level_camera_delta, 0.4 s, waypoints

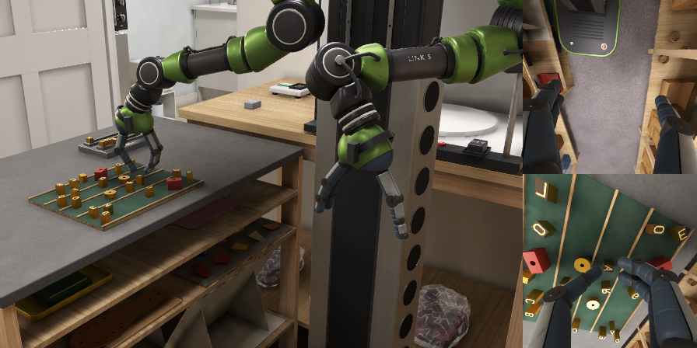R -290 478 1304, 6 100 -1, 99 -6 -14, 22, tips 0 -20 146, 12 19 146, -12 19 147. L 162 394 845, 0 100 0, 73 0 -68, 126, tips 0 75 145, 12 -74 147, -12 -74 147. Base. Camera 533, 0 36 93, 100 0 0

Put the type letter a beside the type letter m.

R499505502t500500500i500499500m500499500 L500500500 B500500500
